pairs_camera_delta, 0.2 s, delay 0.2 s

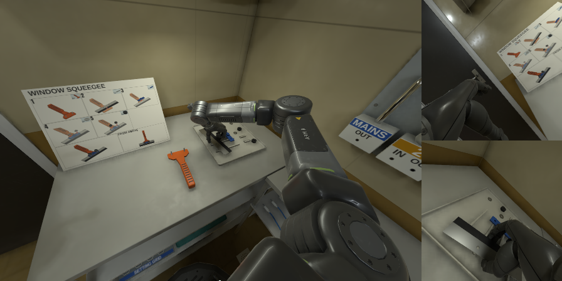R 19 -8 729, -8 74 67, 79 -36 49, 45, tips 15 17 124, 24 76 126, 6 76 125, -10 40 63, -21 40 57. L -532 145 284, -36 32 88, 43 89 -15, 96, tips 15 12 123, 21 -106 124, 4 -106 125, -13 -107 122, -28 -104 102. Base. Head -39 36. Camera 1301, 8 -74 -67

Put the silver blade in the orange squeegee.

R: position x=+1 y=-6 z=-6 grip=-15 thumb thumb_x=+1 thumb_y=+6 thumb_z=-1 index index_x=+0 index_y=-4 index_z=+0 middle middle_x=+0 middle_y=-4 middle_z=-1 ring ring_x=+0 ring_y=+0 ring_z=-3 little little_x=+1 little_y=+0 little_z=-3 | L: position x=+0 y=+0 z=+0 rotation rx=+0.1 ry=+0.0 rz=+0.0 thumb thumb_x=+0 thumb_y=+0 thumb_z=+0 index index_x=+0 index_y=+0 index_z=+0 middle middle_x=+0 middle_y=+0 middle_z=+0
